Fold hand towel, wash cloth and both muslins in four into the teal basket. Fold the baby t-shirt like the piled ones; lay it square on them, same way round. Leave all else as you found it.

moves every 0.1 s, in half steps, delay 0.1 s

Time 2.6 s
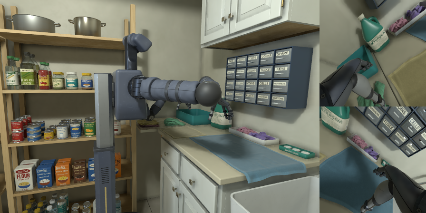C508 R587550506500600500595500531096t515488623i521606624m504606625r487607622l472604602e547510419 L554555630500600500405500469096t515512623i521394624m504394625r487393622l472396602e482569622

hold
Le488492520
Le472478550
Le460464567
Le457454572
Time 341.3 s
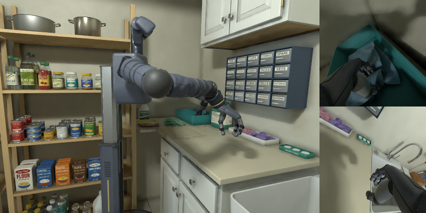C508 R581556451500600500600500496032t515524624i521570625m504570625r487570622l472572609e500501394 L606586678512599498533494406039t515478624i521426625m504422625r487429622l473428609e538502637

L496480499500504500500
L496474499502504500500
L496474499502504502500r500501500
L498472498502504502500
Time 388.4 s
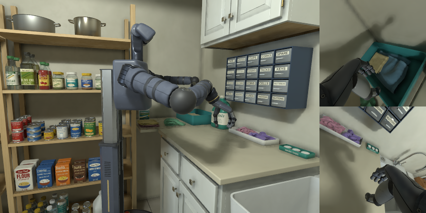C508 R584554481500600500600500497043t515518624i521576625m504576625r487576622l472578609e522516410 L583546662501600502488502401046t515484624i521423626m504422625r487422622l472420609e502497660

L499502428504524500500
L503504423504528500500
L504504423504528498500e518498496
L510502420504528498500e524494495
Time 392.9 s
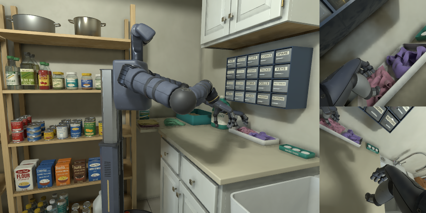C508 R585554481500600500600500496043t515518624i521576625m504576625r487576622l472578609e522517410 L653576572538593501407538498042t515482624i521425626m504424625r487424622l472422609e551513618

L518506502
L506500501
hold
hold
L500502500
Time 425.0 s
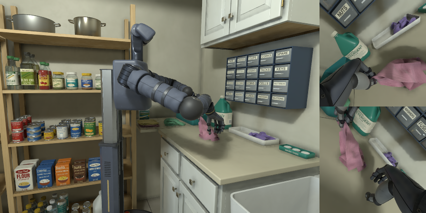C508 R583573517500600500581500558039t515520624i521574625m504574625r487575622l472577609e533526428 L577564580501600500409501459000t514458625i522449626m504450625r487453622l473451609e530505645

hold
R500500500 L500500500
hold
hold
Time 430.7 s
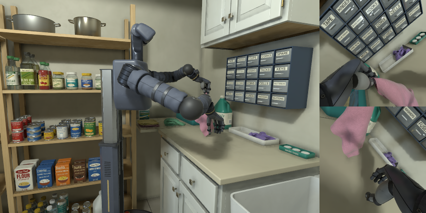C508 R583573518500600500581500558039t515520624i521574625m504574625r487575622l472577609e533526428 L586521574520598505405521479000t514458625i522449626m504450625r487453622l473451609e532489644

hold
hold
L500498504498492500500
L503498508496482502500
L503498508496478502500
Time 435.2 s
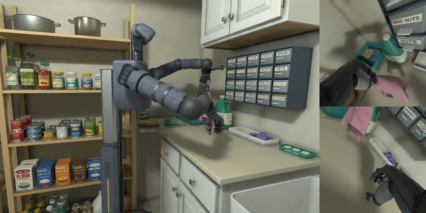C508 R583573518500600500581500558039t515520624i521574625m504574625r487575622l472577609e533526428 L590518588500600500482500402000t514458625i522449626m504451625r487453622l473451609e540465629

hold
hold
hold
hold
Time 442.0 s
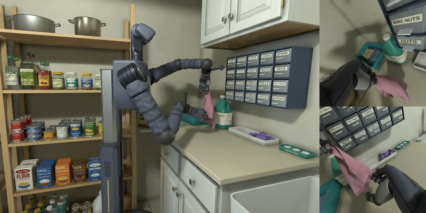C508 R575557569533547582593500462039t515520624i521573625m504574625r487574622l472576609e510566469 L590518588500600500482500402000t514458625i522449626m504451625r487453622l473451609e540465629

R498500500
hold
hold
hold
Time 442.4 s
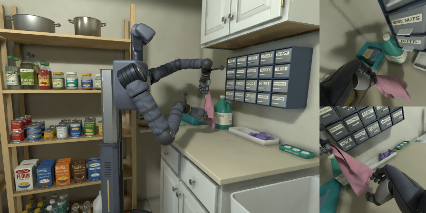C508 R575557569533547582593500462039t515520624i521573625m504574625r487574622l472576609e510566469 L590518588500600500482500402000t514458625i522449626m504451625r487453622l473451609e540465629

hold
hold
hold
R505508511
R509516523e508496517
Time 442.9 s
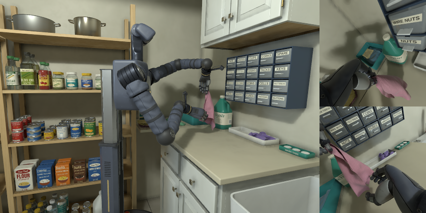C508 R575558569533547582593500462039t515520624i521573625m504574625r487574622l472576609e510566469 L590518588500600500482500402000t514458625i522449626m504451625r487453622l473451609e540465629

R510518531e518488516
R512518531e528480511
R512518529e532478510
R509518527e532478510
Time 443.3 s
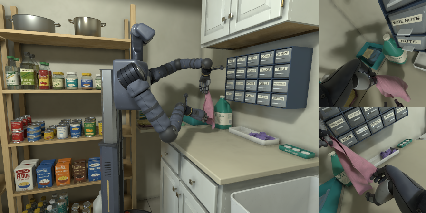C508 R578562575533547582593500462039t515520624i521573625m504574625r487574622l472576609e514564472 L590518588500600500482500402000t514458625i522449626m504451625r487453622l473451609e540465629

R509518527e532476512
R511518525e528476513
R508510517e517486510
R503502506e506496503
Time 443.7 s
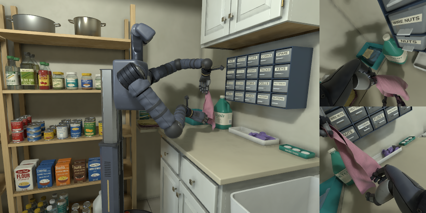C508 R580565581533547582593500462039t515520624i521573625m504574625r487574622l472576609e520559475 L590518588500600500482500402000t514458625i522449626m504451625r487453622l473451609e540465629

Re502500500
hold
hold
hold
Rt500504500i500496500m500495500r500494500l500494500
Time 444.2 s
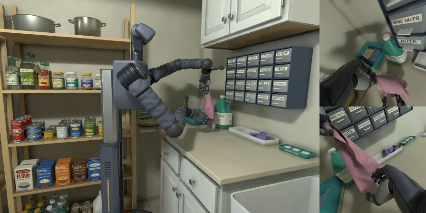C508 R580565581533547582593500462039t515520624i521573625m504574625r487574622l472576609e521558475 L590518588500600500482500402000t514458625i522449626m504451625r487453622l473451609e540465629

hold
Rt500504500i500495500m500495500r500494500l500495500
Rt500504500i500496500m500495500r500494500l500495500
Rt500504500i500496500m500495500r500494500l500495500
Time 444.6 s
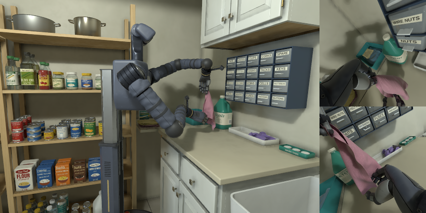C508 R580565581533547582593500462031t515523624i521569625m504569625r487568622l472570609e521558475 L590518588500600500482500402000t514458625i522449626m504451625r487453622l473451609e540465629

Rt500504500i500495500m500495500r500494500l500495500
Rt500504500i500495500m500495500r500494500l500495500
Rt500504500i500495500m500495500r500494500l500495500
Rt500504500i500495500m500495500r500494500l500495500
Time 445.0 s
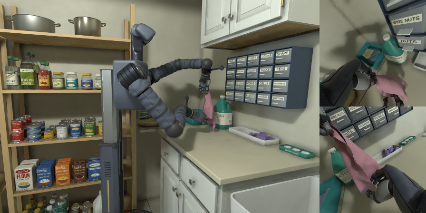C508 R580565581533547582593500462020t515528624i521563625m504563625r487561622l472564609e521558475 L590518588500600500482500402000t514458625i522449626m504451625r487453622l473451609e540465629

Rt500504500i500495500m500495500r500494500l500495500
Rt500504500i500495500m500495500r500494499l500495500
Rt500505500i500495500m500495500r500494499l500495500
Rt500505500i500495500m500495500r500494500l501495500
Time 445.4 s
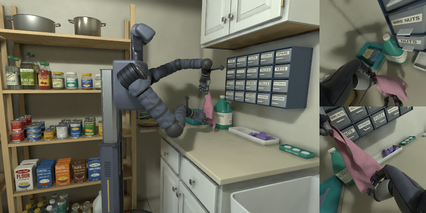C508 R580565581533547582593500462009t515533624i521557625m504556625r487553622l472558609e521558475 L590518588500600500482500402000t514458625i522449626m504451625r487453622l473451609e540465629

Rt499505500i500495500m500495500l501495500
Rt499505500i500494500m500495500l500495500
Rt500505500i500494499m500495500l500496500
Rt500507499i500494498
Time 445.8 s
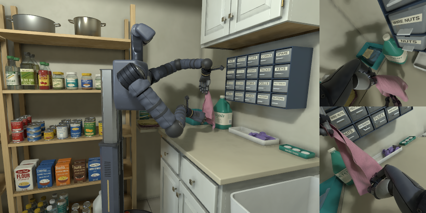C508 R580565581533547582593500462000t515537625i521553626m504551626r487548622l473552609e521558475 L590518588500600500482500402000t514458625i522449626m504451625r487453622l473451609e540465629

Rt500507499i500496499m500498499
Rt501512497i499493498m500496498
Rt501517494i498490496m500494497
Rt501519493i498488496
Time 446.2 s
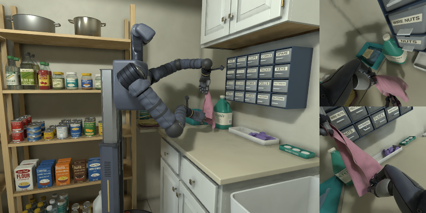C508 R580565581533547582593500462000t515538626i522550626m504550627r487547622l473549609e521558475 L590518588500600500482500402000t514458625i522449626m504451625r487453622l473451609e540465629

Rm501494497
hold
hold
hold
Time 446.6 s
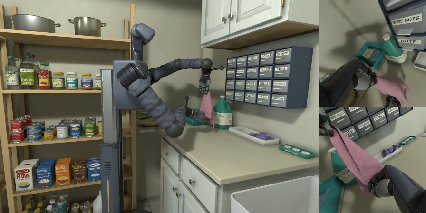C508 R580565581533547582593500462000t515539625i521551626m504548626r487547622l473549609e521558475 L590518588500600500482500402000t514458625i522449626m504451625r487453622l473451609e540465629

hold
hold
hold
hold
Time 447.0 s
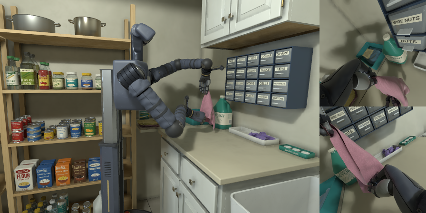C508 R580565581533547582593500462000t515539625i521551626m504548626r487547622l473549609e521558475 L590518588500600500482500402000t514458625i522449626m504451625r487453622l473451609e540465629

hold
hold
hold
hold
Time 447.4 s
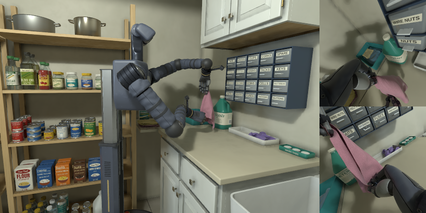C508 R580565581533547582593500462000t515539625i521551626m504548626r487547622l473549609e521558475 L590518588500600500482500402000t514458625i522449626m504451625r487453622l473451609e540465629

hold
hold
hold
hold
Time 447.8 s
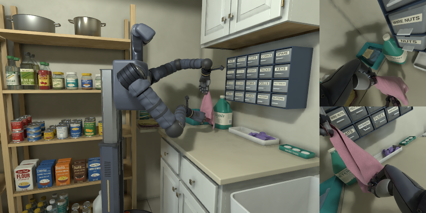C508 R580565581533547582593500462000t515539625i521551626m504548626r487547622l473549609e521558475 L590518588500600500482500402000t514458625i522449626m504451625r487453622l473451609e540465629

hold
hold
R496498482494496499500e515488476 L496502497498506500500
R493496463488494499500e525480455 L491504493494510499500e489494509
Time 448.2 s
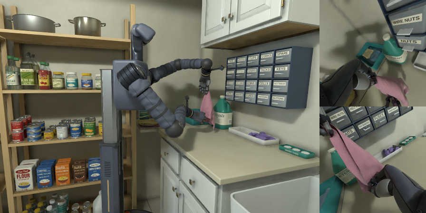C508 R580565581533548582593500463000t515539625i521551626m504548626r487547622l473549609e521558475 L590518588500600500482500402000t514458625i522449626m504451625r487453622l473451609e540465629

R492492451484492502500 L489506491494512497500e485490512
R490490449484490502500 L487506490494514499500e485490512
R491486447482488500500 L487508490492516499500e484492514
R493484444480488500500 L489508491492516497500e482494516
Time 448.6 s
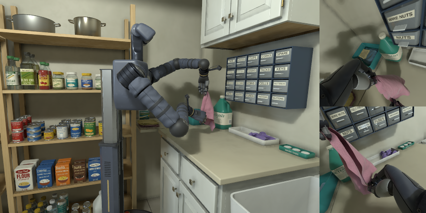C508 R578564570528557577595496469000t515539625i521551626m504547626r487547622l473549609e525554465 L587520586501600495472496404000t514458625i522449626m504451625r487453622l473451609e538464631

R495482444480488502500 L489508493492514499500e484496514
R495478442482488502500 L489506491492514499500e486498514
R494472438482488500500 L489508491494516499500e486500516
R494468438482488500500 L487508492494516497500
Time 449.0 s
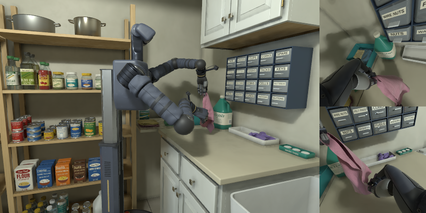C508 R576560557520568571597494478000t515540625i521551626m504547626r487547622l473549609e530547452 L585522584502599489461490408000t514458625i522449626m504451625r487453622l473451609e534463634

R495464442480488502500 L487508490492516497500
R497460446480488502500 L489508491492516497500
R498454450480488502500 L489508491492516499500
R498450452480488502500e519438461 L489508491492516499500
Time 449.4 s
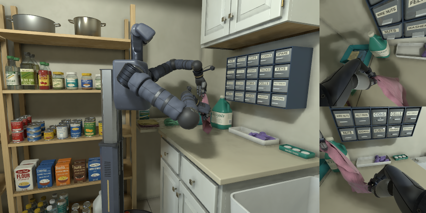C508 R575552544514578562599492488000t515540625i521551626m504547626r487547622l473549609e533538441 L582523582502599483450487414000t514458625i522449626m504451625r487453622l473451609e531465638

R499448456480488500500e520434467 L487508490492516497500
R501446460480488500500 L487508490492516497500
R500448466480488502500 L487508492492518499500
R498450470478486503500 L487510492492518499500
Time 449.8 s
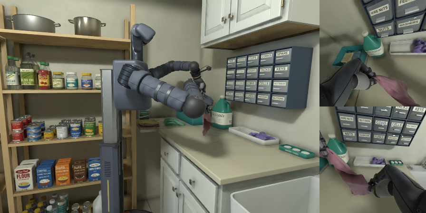C508 R575541535508586550600492498000t515540625i521551626m504547626r487547622l473549609e537525433 L580525579501597477440482422000t514457625i522449626m504450625r487453622l473451609e528468642

R497454474478486501500 L489510491492516497500
R497456478480488500500 L489510491492516497500
R498460482482490502500 L487508492492516499500
R498466486484490502500 L489506491494514499500
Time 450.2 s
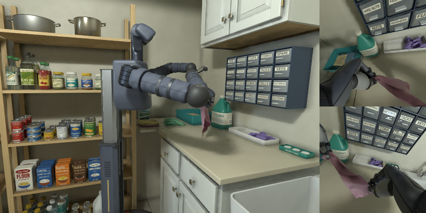C508 R574532529503593537599493508000t515540625i521551626m504547626r487547622l473549609e539513431 L577527577499596471430479432000t514457625i522449626m504450625r487453622l473451609e525471646

R499480492490494501500 L493504495496508499500
R500492496496498500500
hold
hold
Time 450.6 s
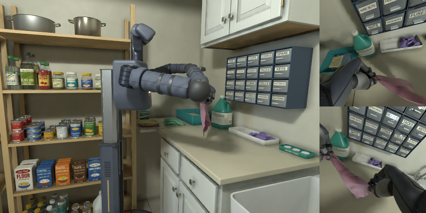C508 R574528527501595531599494513000t515540625i521551626m504547626r487547622l473549609e541508431 L576528576498595469427478436000t513457625i522449626m504450625r487453622l473451609e523473648

hold
hold
hold
hold
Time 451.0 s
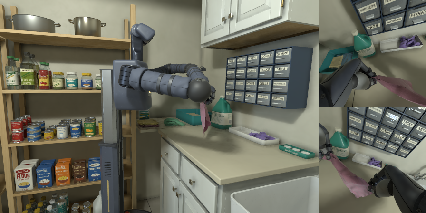C508 R574528527501595531599494512000t515540625i521551626m504547626r487547622l473549609e541508431 L576528576498595469427478436000t513457625i522449626m504450625r487453622l473451609e523473648

hold
R500500500
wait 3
R496500499e500492496 L496500499499494504500
R494500497 L494502499497486506500
R492500497 L492502497497482508500
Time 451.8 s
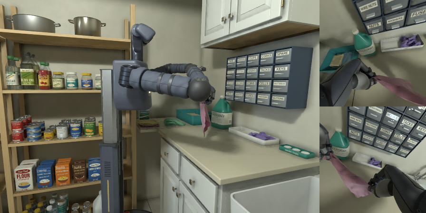C508 R573528527502595531599494512000t515540625i521551626m504547626r487547622l473549609e541508431 L575528576498595468429476434000t514457625i522449626m504450625r487453622l473451609e523473647

R490502497 L492500497497480510500
R489502495 L490500497495480511500
R489500495 L490502497493478511500
R490500497 L490502497496476513500
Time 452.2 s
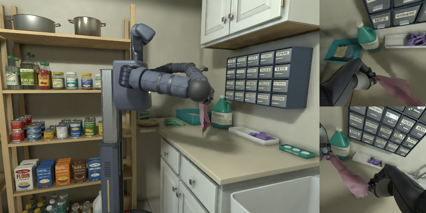C508 R571529526502595531599494512000t515540625i521551626m504547626r487547622l473549609e540507430 L573528575496593464442469425000t514457625i522449626m504450625r487453622l473451609e525472646

R490500497 L488502498496476513500
R487502496 L488502498494476513500
R487500494 L488502498494474513500
R487500496 L488500498494474513500
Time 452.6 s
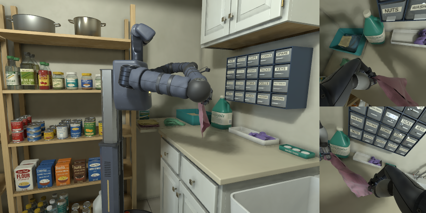C508 R569529525501595531599494512000t515540625i521551626m504547626r487547622l473549609e540508429 L571529574494591459460461417000t514457625i522449626m504450625r487453622l473451609e527471644

R487500496 L488500498494474513500
R487502496 L488502498494474513500
R487502496 L488502498494474515500
R487500496 L488502498494474515500
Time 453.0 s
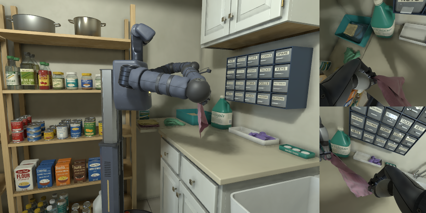C508 R566529524502595531599494512000t515540625i521551626m504547626r487547622l473549609e539508428 L568529574494589454481454413000t514457625i522449626m504451625r487453622l473451609e528471644

R487500496 L488502498496476513500
R487500496 L486502498496476513500
R487500496 L486502498494476513500
R489500495 L488502498494476513500
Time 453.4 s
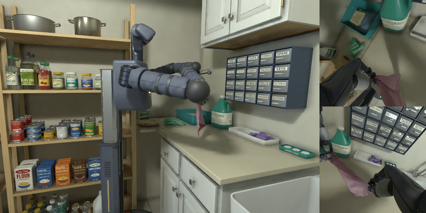C508 R563529523502595531599494512000t515540625i521551626m504547626r487547622l473549609e538508427 L565529573495586449503449414000t514457625i522449626m504451625r487453622l473451609e528472643

R490502497 L490500497495478511500e496494502
R490502497 L490500497495478511500
R489500495 L490500497495480511500
R491500495 L490502499495482511500
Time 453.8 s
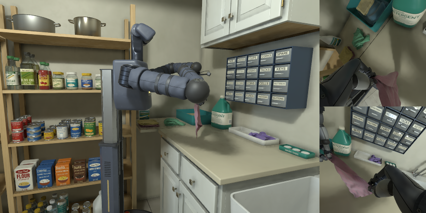C508 R561530523502595531599494512000t515540625i521551626m504547626r487547622l473549609e538508426 L563529572496584445521447418000t514457625i522449626m504451625r487453622l473451609e528472644

R492500497 L492502499495484509500
hold
hold
hold
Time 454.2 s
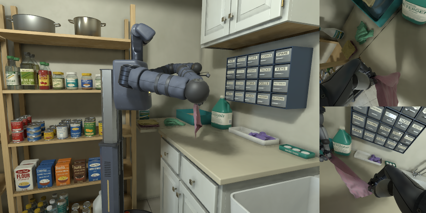C508 R560530522502595531599494512000t515540625i521551626m504548626r487547622l473549609e537509426 L562530572497582443531446422000t514457625i522449626m504451625r487453622l473451609e527473645

hold
hold
hold
hold
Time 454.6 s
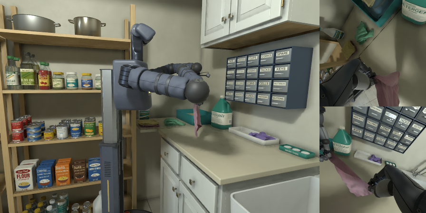C508 R560530522501595531599494512000t515540625i521551626m504547626r487547622l473549609e537509426 L562530572497582443531446422000t514457625i522449626m504451625r487453622l473451609e527473645

hold
L500500500500498500500
hold
hold
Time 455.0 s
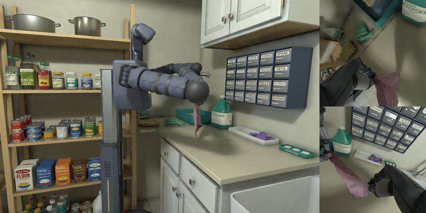C508 R560530522501595531599494512000t515540625i521551626m504548626r487547622l473549609e537509426 L562530572498582443531446422000t514457625i522449626m504451625r487453622l473451609e527473645

hold
hold
hold
hold
